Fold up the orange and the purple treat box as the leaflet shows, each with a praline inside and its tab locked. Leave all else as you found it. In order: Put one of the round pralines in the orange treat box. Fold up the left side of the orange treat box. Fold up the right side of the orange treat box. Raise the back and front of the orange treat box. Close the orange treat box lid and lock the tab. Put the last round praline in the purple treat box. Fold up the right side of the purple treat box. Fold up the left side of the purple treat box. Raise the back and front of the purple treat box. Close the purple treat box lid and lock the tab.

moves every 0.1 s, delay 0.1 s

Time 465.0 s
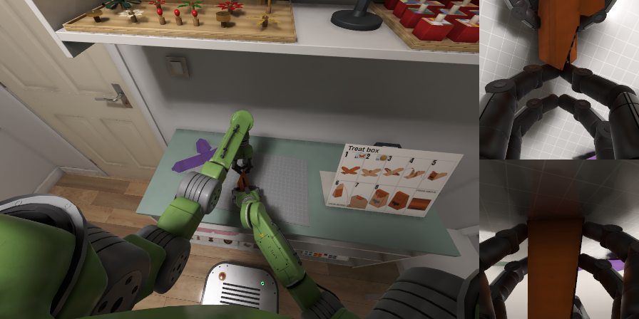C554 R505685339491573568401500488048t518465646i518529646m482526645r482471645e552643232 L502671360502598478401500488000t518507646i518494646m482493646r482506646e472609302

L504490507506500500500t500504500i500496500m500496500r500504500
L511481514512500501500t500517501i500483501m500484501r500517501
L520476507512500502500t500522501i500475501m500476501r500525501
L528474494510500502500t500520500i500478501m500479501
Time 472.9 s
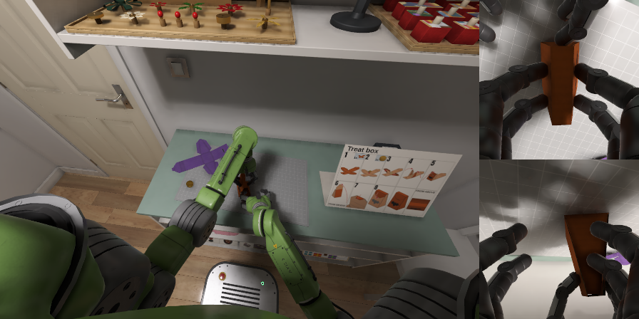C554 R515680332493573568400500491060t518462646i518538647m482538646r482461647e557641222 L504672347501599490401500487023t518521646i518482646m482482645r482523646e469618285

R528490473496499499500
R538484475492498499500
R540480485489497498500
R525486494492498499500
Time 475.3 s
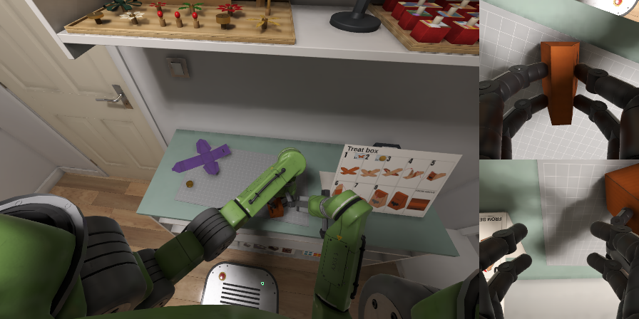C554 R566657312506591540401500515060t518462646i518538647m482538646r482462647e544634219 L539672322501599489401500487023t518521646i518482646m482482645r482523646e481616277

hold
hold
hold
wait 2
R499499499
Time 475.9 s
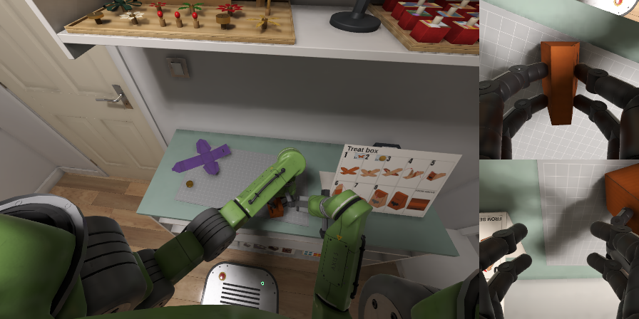C554 R566657312506591540401500515060t518462646i518538647m482538646r482462647e544634220 L539672322501599490401500487022t518521646i518482646m482482646r482523646e481616277

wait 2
L499500500t500498499i500503499m500502499r500498499
L499501499t500501500i500501500m500501500r500499500
Li500499500m500499500r500501500
L499500499t500501500i500498500m500498500r500502500
Lt500502500i500497500m500497500r500502500
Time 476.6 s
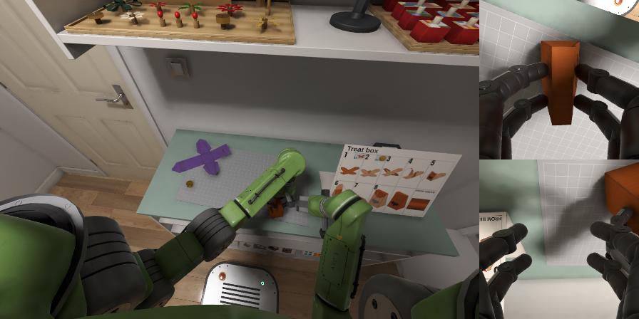C554 R566657312506591540401500515060t518462646i518538647m482538646r482462647e545634220 L539673322501599490401500487024t518522646i518482646m482481646r482524646e481616277

L499499499t500503500i500497500m500497500r500503500
L499495499t500509500i500489500m500490500r500509500
L499490499i500488501m500489501
L499481499t500507501r500505501
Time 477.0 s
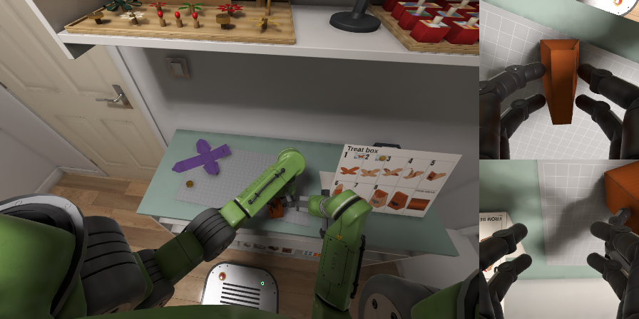C554 R566657312506591540401500515060t518462646i518538647m482538646r482462647e545634220 L539672322501599490401500487030t518525646i518479646m482478646r482526646e481616277

L499473499
L499466499t500501500m500498500
L500466499i500498500
L500478499m500499500
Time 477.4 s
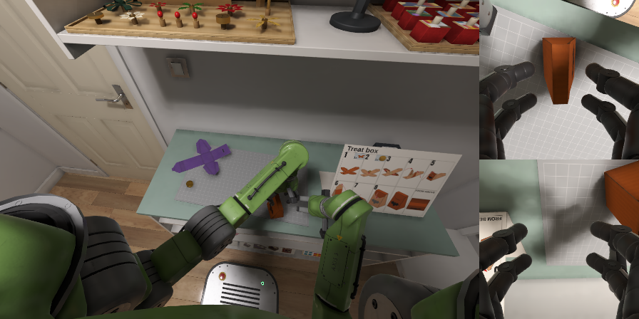C554 R566657312506591540401500515060t518462646i518538647m482537646r482462647e544634219 L539661322501599490401500487048t518533647i518469647m482468647r482533647e481610277

Rm500502501 L499492499i500498500
Li500498500
Li500498500
L500499499
Re501504502 Li500498500
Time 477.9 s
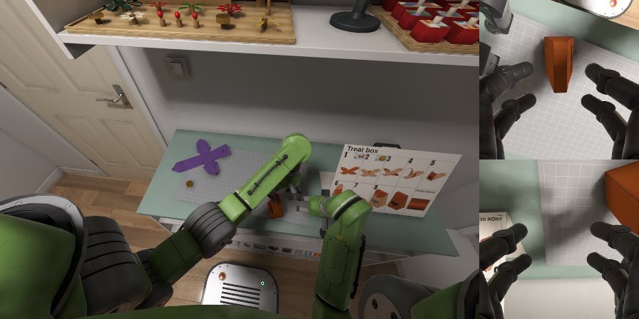C554 R566657312506591540401500515060t518462646i518538647m482538647r482462647e544634220 L539656322501599490401500487049t518533647i518468647m482468647r482533647e481607278

hold
hold
hold
hold
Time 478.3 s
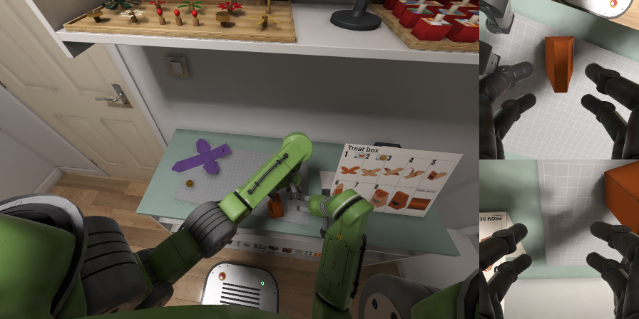C554 R566656312506591540401500515060t518462646i518538647m482537647r482462647e545634220 L539655322501599490401500487049t518533647i518467647m482468647r482533647e481606278

Rm500502499
Li500498500
Rm500503499
Li500497500
hold
B500501500
Rm500504501 B500508500
B500519501
B501531501
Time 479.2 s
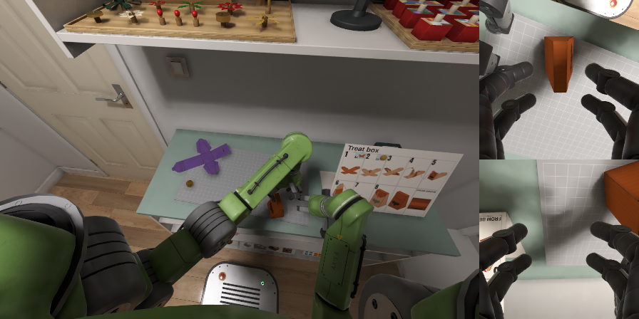C554 R566657312506591540401500515060t518462646i518538647m482537646r482462647e543634220 L538655322501599490401500487049t518533646i518467646m482468647r482533647e480606278

B501541502
B501550502
R496499500500500500500m500503500 B501557502
B502561502
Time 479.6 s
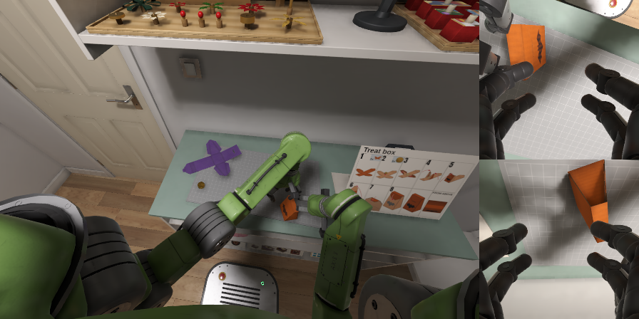C554 R565656312506591540401500515060t518462646i518538647m482538647r482462647e544634220 L538655322501599490401500487049t518533646i518467646m482468647r482533647e480607278

Li500497501 B501562502
B501561503
B501558503
B501554502
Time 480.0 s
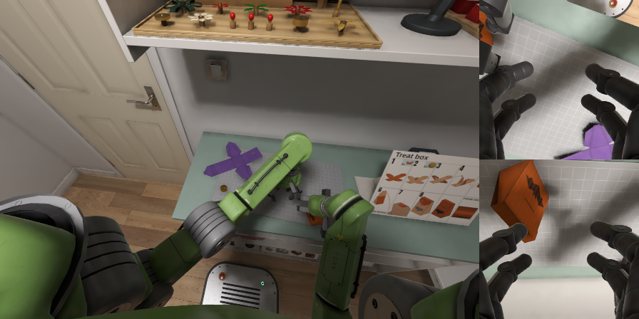C554 R567656312506591540401500515060t518462646i518538647m482538647r482462647e545634220 L539655322501599490401500487050t518533646i518467647m482468647r482533647e482606278

B501547501
Li500498500 B501537501
B501526501
Rm500503499 B500515501
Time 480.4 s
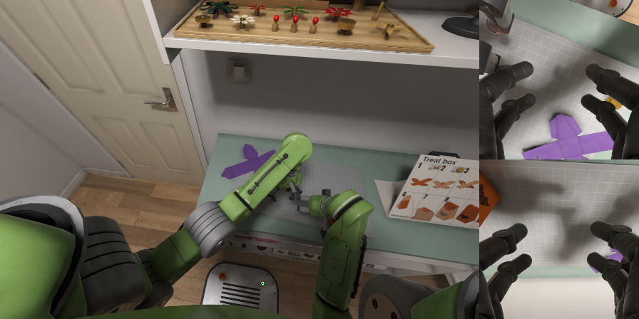C554 R567656312506591540401500515060t518462646i518538647m482538647r482462647e547634220 L540655322502599490401501487050t518533646i518467647m482468647r482533647e483606278

Li500498499
hold
R501500499
Li500497500
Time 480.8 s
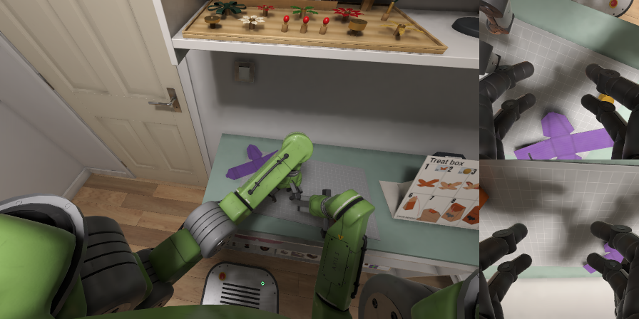C554 R567656312506591540401500515060t518462646i518538647m482538646r482462647e545634220 L539655322501599490401500487049t518533646i518468646m482468647r482533647e482606278

hold
Rm500504501 Li500496501
hold
hold
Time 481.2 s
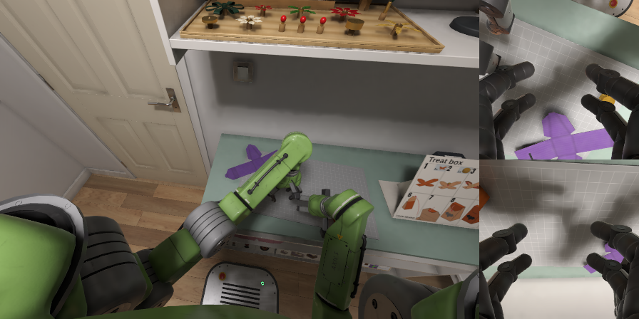C554 R566656312506591540401500515060t518462646i518538647m482537646r482462647e545634220 L539655322501599490401500487049t518533646i518468646m482468647r482533647e482606278

Rm500504500 Li500496500
hold
R499499499
L499499499
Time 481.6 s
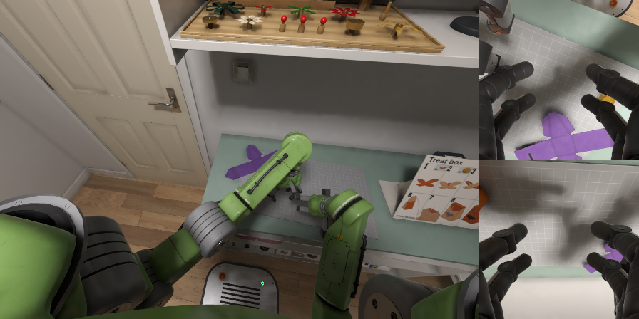C554 R566656312506591540401500515060t518462646i518538647m482538647r482462647e544634220 L539655322501599490401500487049t518533646i518467647m482468647r482533647e481606278

R498498500e501505504 Le500502500
Re502509506 Le501505501
Rm500505500e502510506 Le502506501
Re502508505 Le501503501
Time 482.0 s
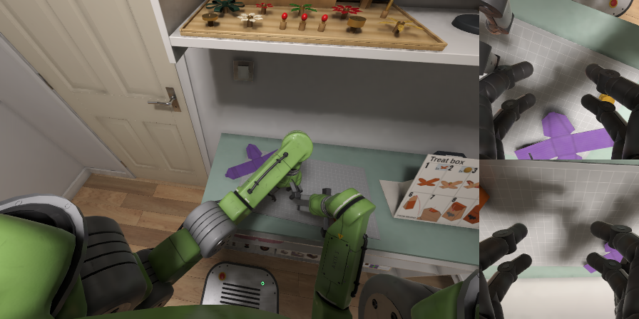C554 R566655312506591540401500515060t518462646i518538647m482537647r482462647e545634221 L539653322501599490401500487050t518533646i518467647m482468647r482533647e482606278

Re502505504 Le501502501
Re501503503 Le501501501
Re501502502 Le501501501
Re501505504
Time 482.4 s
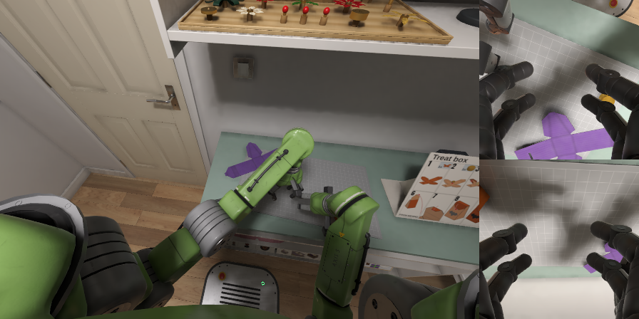C554 R566652312506591540401500515060t518462646i518538647m482538647r482462647e545634223 L539651322501599490401500487050t518533646i518467647m482468647r482533647e482605278

R499499499 L500499499
hold
Rm500505500
hold
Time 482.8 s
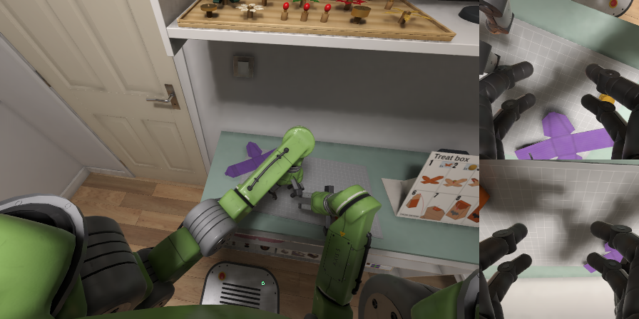C554 R566651312506591540401500515060t518462646i518538647m482538647r482462647e545634223 L539649322501599490401500487050t518533646i518467647m482468647r482533647e482604278

hold
hold
hold
Li500497501
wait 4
Li500498500
hold
hold
R499499499m500505499 L499499499i500498499
R499498499e501503503 Le500501500
Re502507506 L499499499e501503501
Rm500504500e502509506 Li500497500e502504502
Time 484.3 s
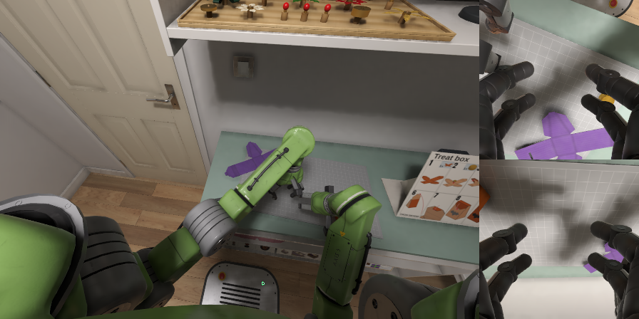C554 R566650312506591540401500515060t518462646i518538647m482539646r482462647e545634224 L539649322501599490401500487049t518533646i518468646m482468647r482533647e482604278

R499499500e502507505 Le502503502
Re501504503 Le501502501
Rm500503500e501502502 Le501501501
Rm500502500 Li500496501
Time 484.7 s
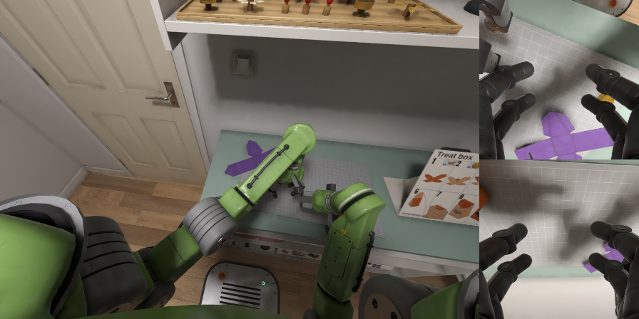C554 R566648312506591540401500515060t518462646i518538647m482540646r482462647e546635225 L539646322501599490401500487049t518533646i518468646m482468647r482533647e482602279

Rm500502501e501501501 Le501500501
Rm500502501
Rm500502501
hold
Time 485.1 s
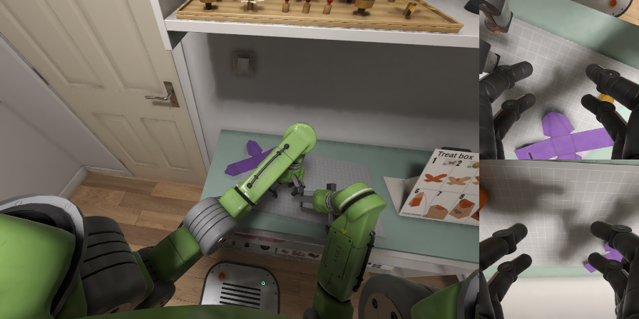C554 R566647312506591540401500515060t518462646i518538647m482539647r482462647e546635226 L539646322501599490401500487051t518533646i518466647m482468647r482533647e482602279

Rm500501500 Li500498500
R499500499
hold
Li500499500
hold
Rm500501499
Li500499499
hold
Li500499500
Li500499500
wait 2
R496503518496486500500t500495500i500504500m500507500r500496500 L475500507504502500500t500501500i500498500m500498500r500501500
R493507537492473499500t500490500i500510500m500514500r500490500 L450501515508504500500
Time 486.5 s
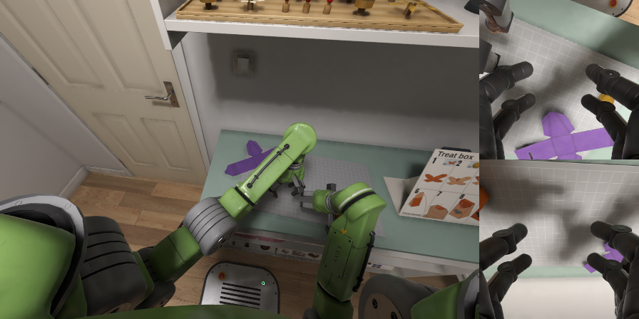C554 R566648312505592540401500512060t518462646i518538647m482538646r482462647e546635226 L538646322501600490401500488050t518533646i518467646m482467647r482533647e482602279

R491508546491468498500t500485500i500515500m500516500r500485500 L439501518509505501500i500499500m500499500
R489508546491467498500m500511500 L438501518509505501500t500501500
R490508545492467497500m500505500 L439501518510505501500i500501500e473522485
R491508544493467496500m500501500e505491529 L440501517510505502500e476524486
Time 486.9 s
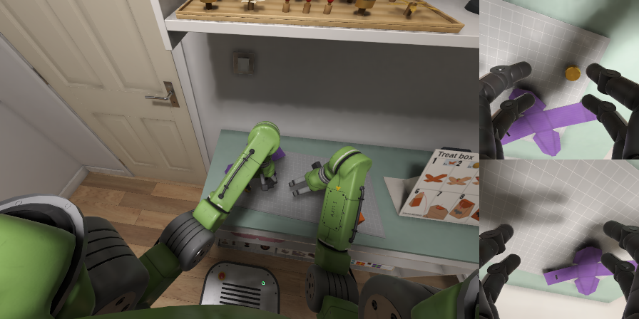C554 R562652331491596525406500465089t518447646i518552647m482554646r482448647e552629247 L513646331501600504400502495052t518534646i518465646m482466647r482533647e469609272

R492507544493467495500e506477551 L440501517509505502500e478518486
R491507545493467494500e503475554 L440501517509505501500e479513484
R490507545494467493500e500478553 L439502518510505501500e489506491
R490509544496467493500 L439501518510504501500
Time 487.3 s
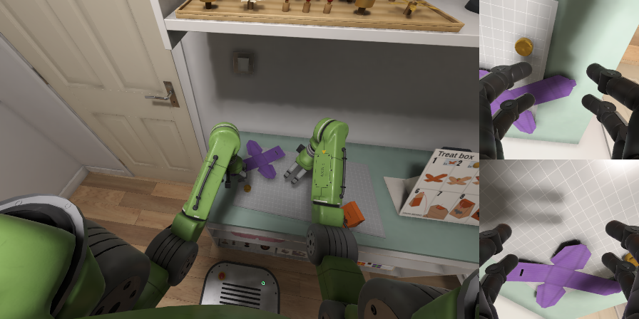C554 R559656351490599508434500425091t518446646i518553647m482554646r482446647e554619270 L487647339502598518400501503052t518534646i518466646m482466647r482533647e458617265

R490507544497467492500 L440500517511504500500
R490508544498467491500 L440501517510505500500
R489508544500467491500 L442501517510505500500
R489508544501467491500 L445501516509504501500
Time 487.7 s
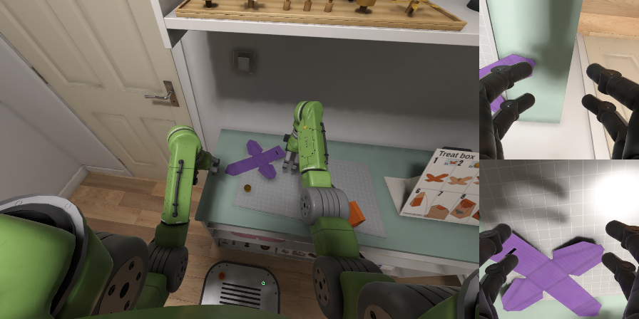C554 R555659369500600499478499402091t518446646i518554647m482554646r482446647e552609292 L462647347505595531401502510052t518534646i518466646m482466647r482533647e453623260

R490508543502468490500 L456500512507503501500
R491508541503469491500 L469500508506502500500
R492506534504473493500 L484499504
R494504525504480495500 L495499500
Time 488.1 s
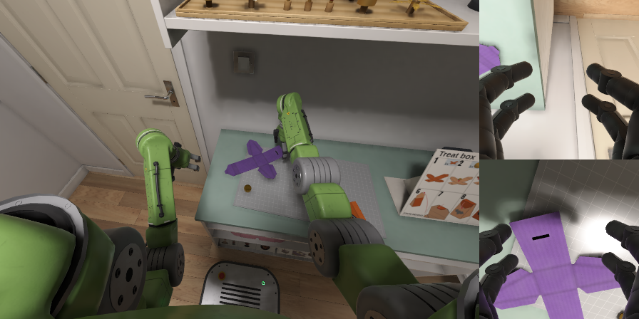C554 R552663387513599502524498403091t518446646i518554647m482554646r482446647e547597307 L445647352507591540401501515052t518534646i518466646m482466647r482533647e451627260

R497502513503489497500
R500500504502496499500
L501499499
hold
